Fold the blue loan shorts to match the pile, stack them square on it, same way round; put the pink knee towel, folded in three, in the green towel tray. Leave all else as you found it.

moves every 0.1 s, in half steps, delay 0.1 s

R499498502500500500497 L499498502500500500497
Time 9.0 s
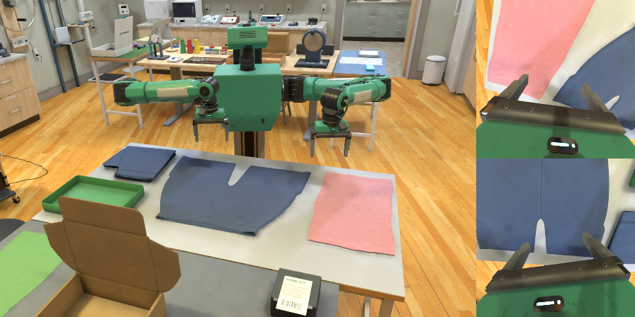C528 R471660589501600500400501503110e383616619 L579660551500600501400500503110e641620620

R504504493 L498502508
R509510480500502500496 L495510517500502500496
R515516467500504500500 L494516525500504500500
R519520460500504500495 L492520531500504500495
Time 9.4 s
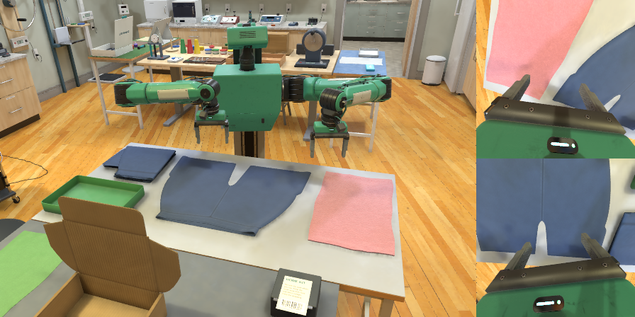C528 R472661585501600501400501504103e384617618 L579662553500600501400500504103e642620621

R523524455500504500500 L490522537500506500500
R525526449498506499494 L489524541500506500494
R524528443498506499500 L489528543500506500500
R528532440498506499494 L490530545500506500494
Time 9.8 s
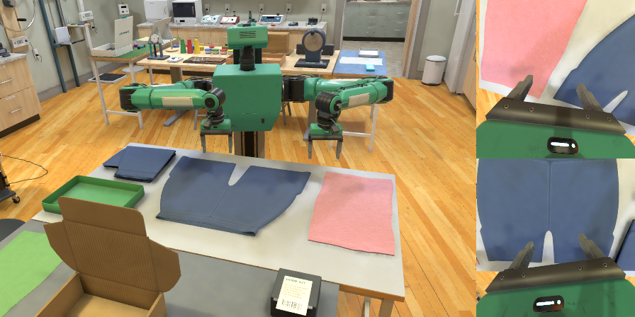C528 R477667574501600501400501508092e391620612 L577668561500600501400500509092e645623623

R529534436498508499500e548512469 L487532546500506500500
R530534432499508502494 L487532548499506502494e514510515
R532534431500506500500 L486534550500508500500
R532536431498506499494 L487534553500508500494
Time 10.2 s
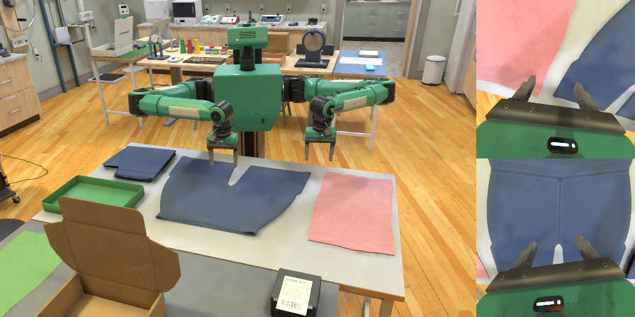C528 R484675559500600501401500514080e401622606 L574675571500600500401500513080e649626627

R531536428498508499500 L486536552500508500500
R533534429498508499494 L486534550500508500494
R532536431498506499500 L488534551502508501500
R531534430497506501494 L486534552502506501494
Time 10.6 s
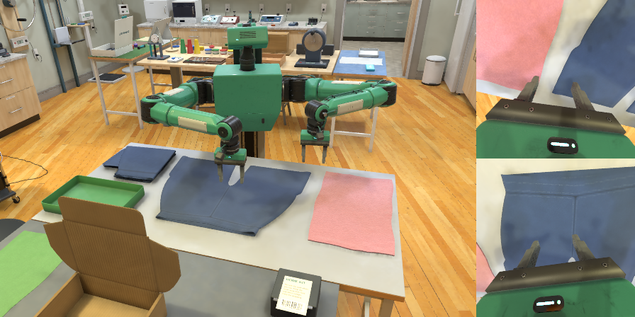C528 R491683543500600501402500519068e414627599 L572683582500600500402500520068e652629630

R530534432498508499500 L486532550500506500500
R529532436498508499495 L487532548500506500495e506508506
R526530439498506499500 L488530544499506502500
R525528441498506499496 L489528543500506500496
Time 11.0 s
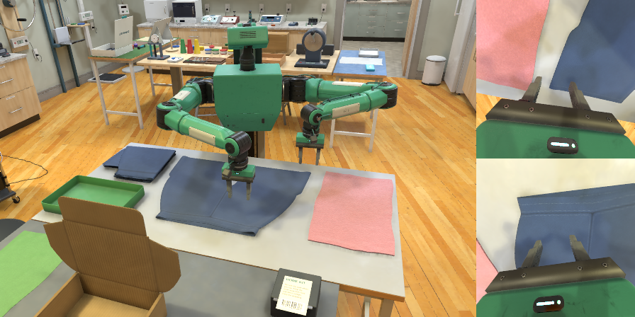C528 R498691528500600501403500524057e429633595 L569691592500600500403500524057e653632632

R526526445498506499500 L487526540500506500500
R522524450498504499497 L489522536500506500497
R518518457497504501500 L492520531
R515516465497504501500 L492518527500504500500
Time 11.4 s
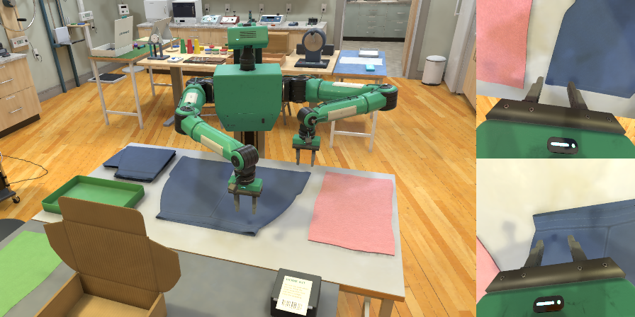C528 R503697516500600501404500528050e447638593 L567697600500600500404500528050e654634633

R511510478 L494510519
hold
R497498501 L497498503
hold
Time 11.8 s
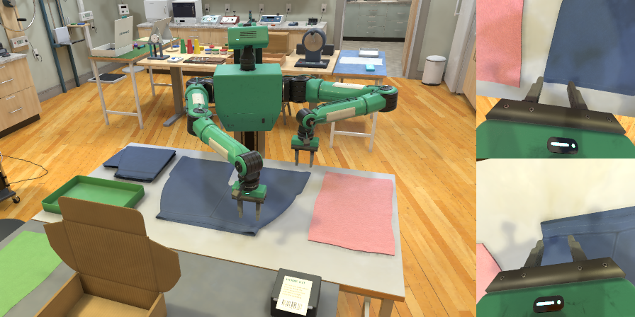C528 R505699512500600500404500529050e459640594 L567699603500600500404500530050e655635633

hold
hold
hold
R496496507 L497496503
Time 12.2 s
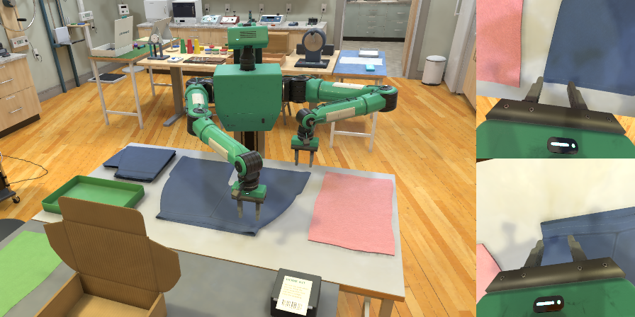C528 R505699512500600500404500529050e459640594 L567699603500600500404500530050e655635633

R495494509
hold
R499498504
L499498502
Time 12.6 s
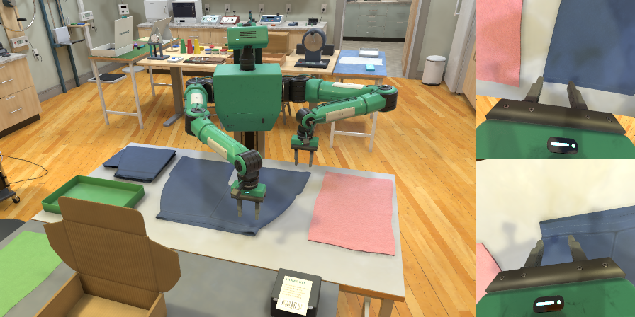C528 R505699512500600500404500529050e457640593 L567699603500600500404500530050e654635633

hold
R497506503 L499506504
R497514503 L497516503
R497524503501502498500 L497524503
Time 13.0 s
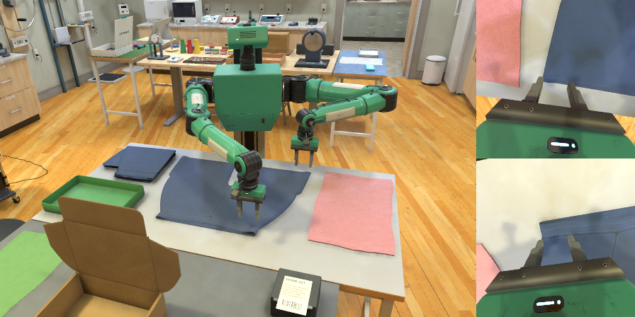C528 R505700512500600500404500529050e458640593 L567700603500600500404500530050e655636633

R497528501 L497528503
R497530501 L496530505
R497528503 L496530505e497510495
R497526503 L499526504e495502494
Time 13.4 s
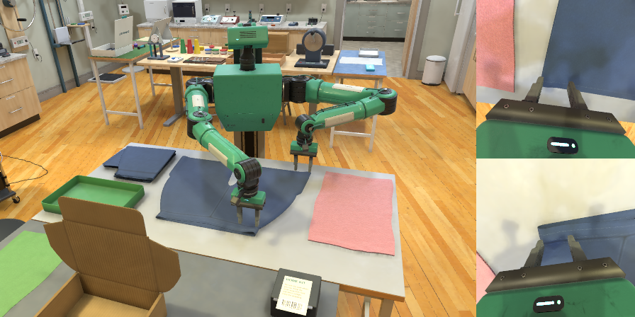C528 R505707512500600500405500530050e459644594 L566707604500600500404500530050e654639632

R497520503 L497518503e497504495
R497508503500500500500 L497510503
hold
hold
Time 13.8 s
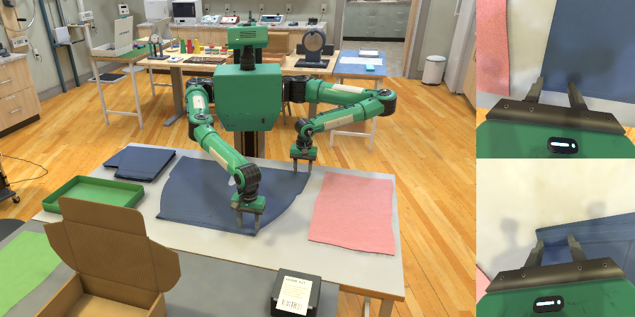C528 R504711512500600500405500530050e460646594 L566711604500600500404500529050e654639631

R499498504
hold
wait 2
R498500506 L499500502
R498502506 L499502502
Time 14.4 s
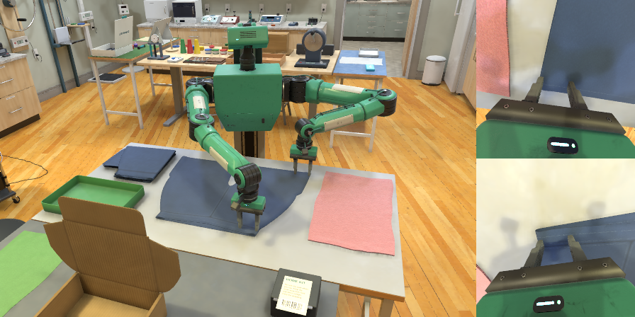C528 R504711512500600500405500530050e460646594 L566711604500600500404500530050e654639632

R497504503 L497504501
R497504503 L497504501
R499504504 L499504504
R497504503 L499504504
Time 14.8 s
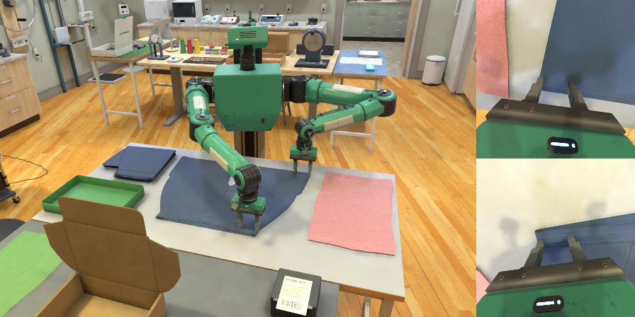C528 R505712512500600500405500530050e460647594 L566712604500600500404500530050e654640631

L497504501
R499504504
L499504502
hold
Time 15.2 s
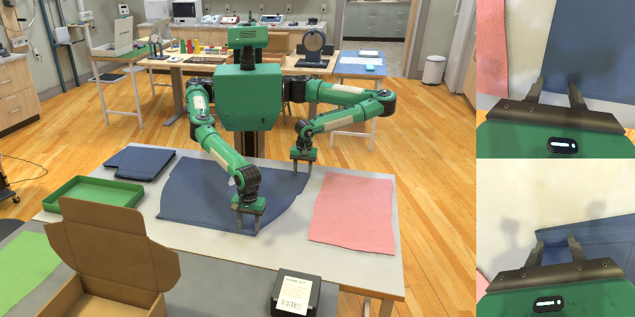C528 R505712512500600500405500530050e461647594 L566712604500600500404500530050e654640631

hold
R496506505500500500495 L497504501500500500495
R494504505 L495504503
R492504506500500500490 L492504504500500500490
R490504505 L492504504
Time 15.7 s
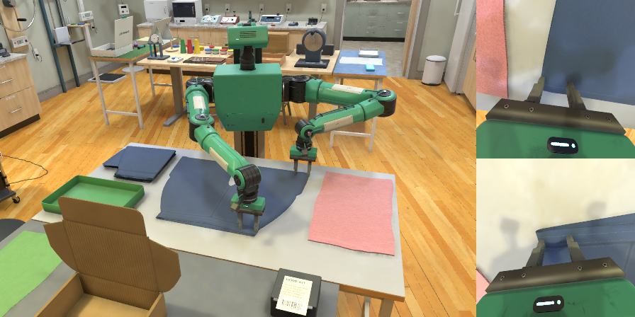C528 R504712512500600500405500530040e460647594 L566712604500600500404500529039e653640631

R490504505500500500494 L492502504501502498495
R490504505 L492504504
R490504505500500500495 L492504504502500501495
R490504505 L492502506
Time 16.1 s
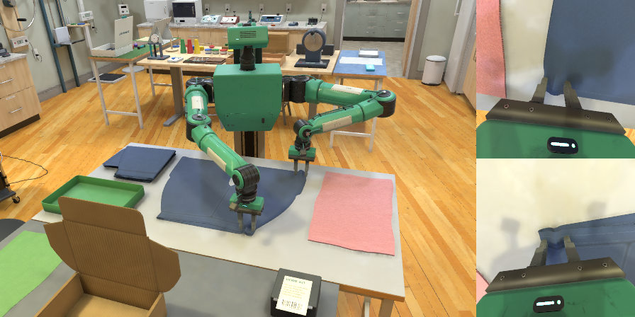C528 R503712512500600500405500530029e457647594 L564712604500600500405500530029e652640630

R490506505502500501494 L492504504500500500495
R490504505 L492504504
R490504505500500500495 L492502504501500498494
R488506505 L492502506
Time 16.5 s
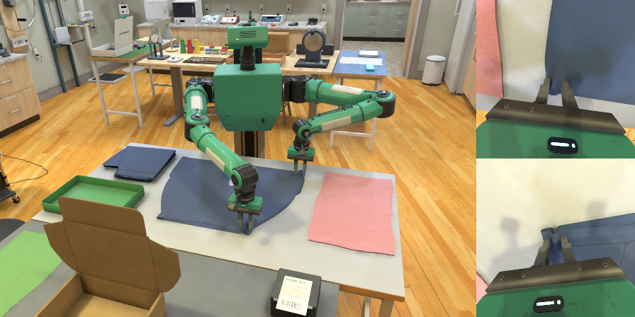C528 R502712513500600500405500530019e456647593 L563712605500600500405500530018e652640629

R488506505500500500495 L492504504500500500495
R490504505 L492504504
R491504503500500500493 L492504504500500500493
R488506505500502500493 L490502505500500500493
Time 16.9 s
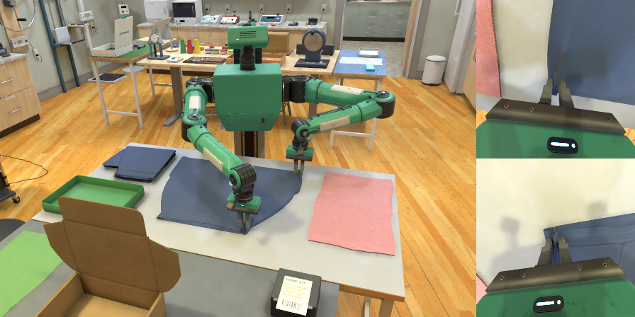C528 R501712513501600500405500530007e453647593 L562712605500600500405500530009e651641628

R488506505 L492504506500500500495
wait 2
R495504503
hold
L497502501503500499490
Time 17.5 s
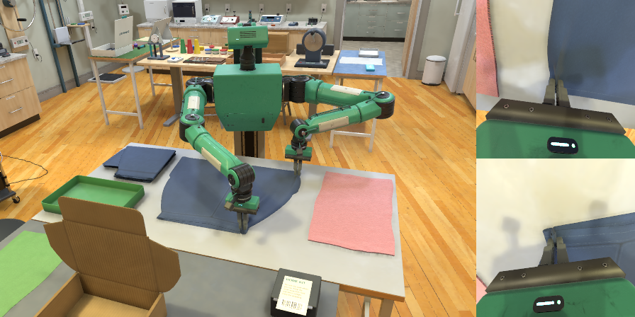C528 R500712514501600500405501531006e451646593 L561712606500600499405500530004e650641627

hold
hold
hold
R495498503 L494492505
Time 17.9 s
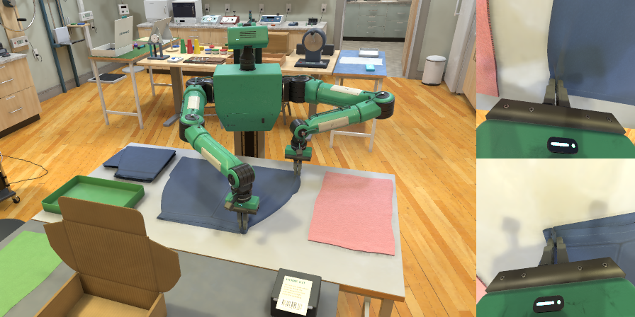C528 R499712514501600500405501531006e451646593 L561712606500600500405500530004e650641626

R492494504499498502500 L490478505
R492486504 L487466507
R492480506 L486460506
R492476506 L483456507
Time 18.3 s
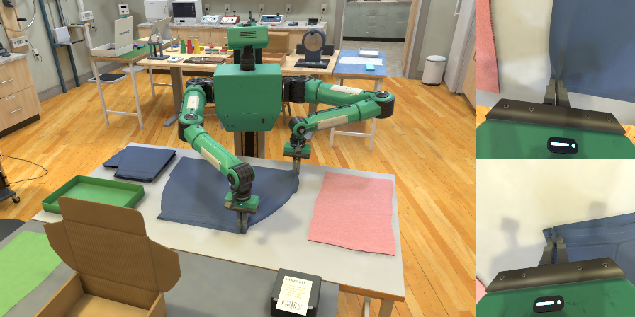C528 R499711514500600500404500530006e449646593 L559708606500600500405500530004e649639626

R492476506 L481452509498500499500
R492476506499500497500 L479448508499500497500
R490476505497500495500 L479444508499500496500
R488474505497500495500 L474444509500500494500e471460474
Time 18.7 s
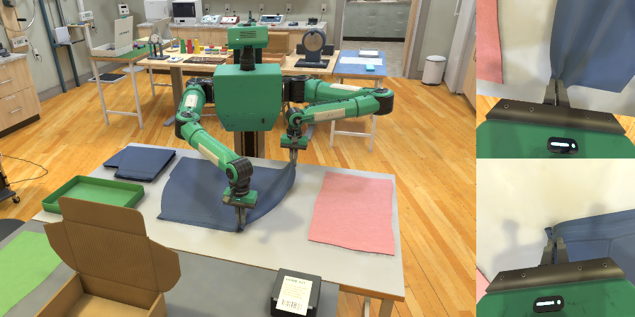C528 R498706515501600500405501530006e446643593 L556698607501600499405501530004e646634623

R488472505497500495500 L472444510498500493500e467460471
R488472505499500496500 L472444510498500493500e463462471
R488474505498500493500 L469446511497500495500
R487478507498500493500 L467448511498500493500
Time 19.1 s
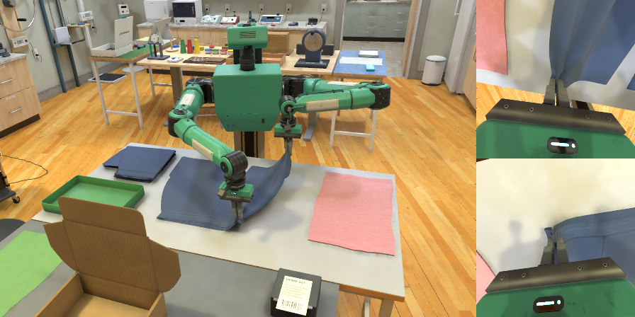C528 R495700515504600498405505530006e440640593 L550686609506600498405506530004e640626617

R487476507499500491500 L465448512499500491500
R487478507497500491500 L464452514499500491500
R486478506497500491500 L464456514498500493500
R487480507497500491500 L464460514498500493500
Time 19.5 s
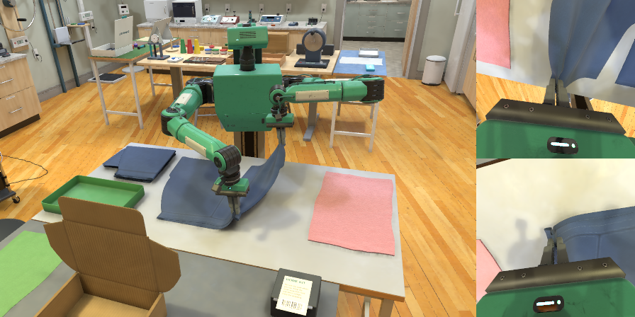C528 R493696516510599497405511530006e432639594 L543675611511599497405512530004e629617611

R488482505498500493500 L465462512496500492500
R488484505498500493500 L465466510498500493500
R490486505498500493500 L469470511500500494500
R492488506 L474474511497500495500
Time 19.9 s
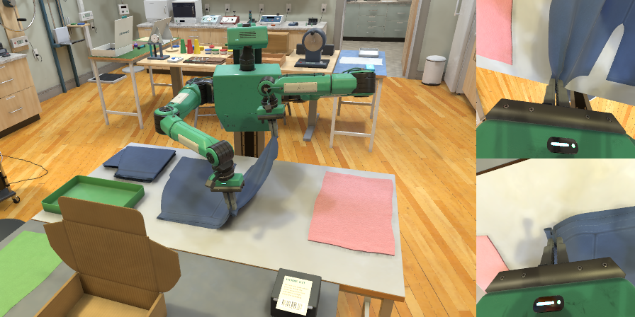C528 R490692517516599495406517529006e426638595 L535667614516599495406517530004e618609606

R492490504499500496500 L476480509497500495500
L487488507
R499498504
L501498503
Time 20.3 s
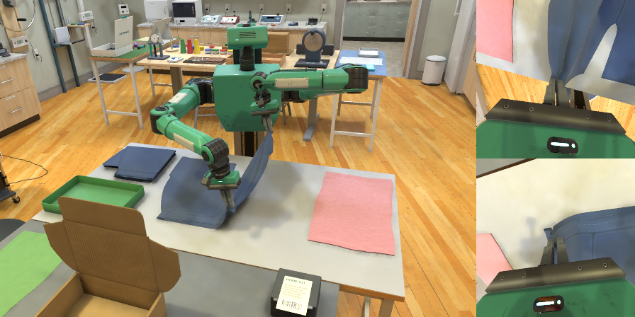C528 R489690517520598494407520529006e423638596 L530663615520598494407521529004e611605604

hold
hold
hold
R500498500
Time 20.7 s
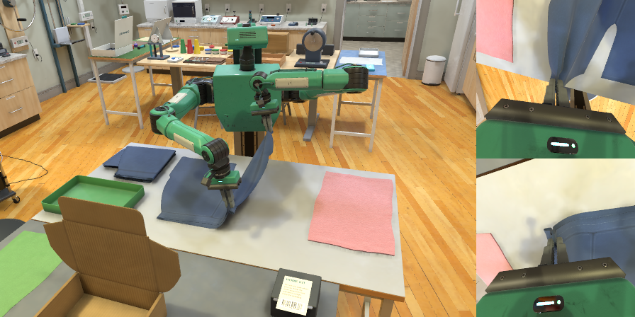C528 R489690517519598494406520529006e423638596 L530662615520598494407521529004e611605604

R500498500
hold
hold
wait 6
R499498502 B499497500
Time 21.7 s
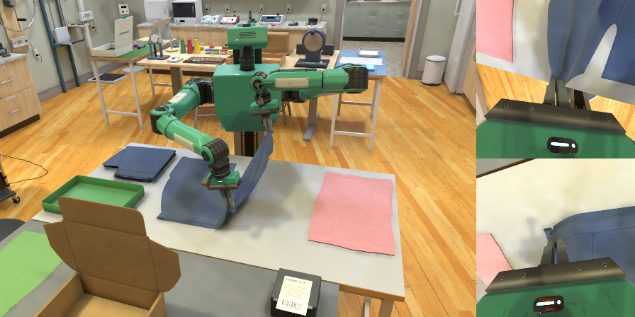C528 R489691517519598494406520529006e423638596 L530663615520598494407521529004e611605604

B496487500
R497498503498500499500 L497498503 B493473500
B489461501
B487452501
